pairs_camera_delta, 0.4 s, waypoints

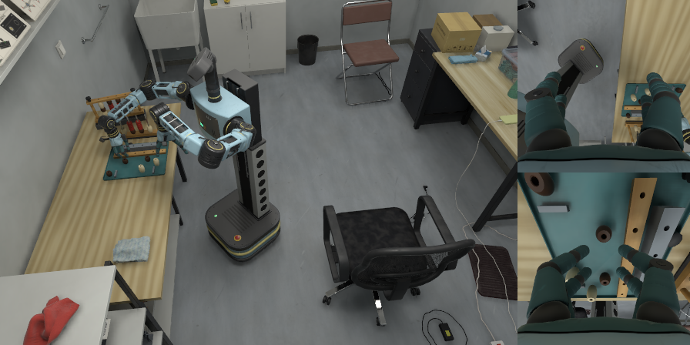R -767 -116 2054, 14 67 73, -8 -73 68, 38, tips 18 -27 131, 19 27 131, -19 27 131, -19 -26 131. L -401 -103 1667, 5 67 74, -100 10 -2, 112, tips 19 66 131, 19 -66 131, -19 -66 131, -19 66 131. Base. Camera 2262, -5 -68 -74

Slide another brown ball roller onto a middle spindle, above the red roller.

R: position x=+3 y=+43 z=+46 grip=-1 thumb thumb_x=+0 thumb_y=+0 thumb_z=+0 index index_x=+0 index_y=+0 index_z=+0 middle middle_x=+0 middle_y=+0 middle_z=+0 ring ring_x=+0 ring_y=+0 ring_z=+0 | L: position x=+0 y=+0 z=+0 | base forward=+0 left=+0 turn_left=+0.0
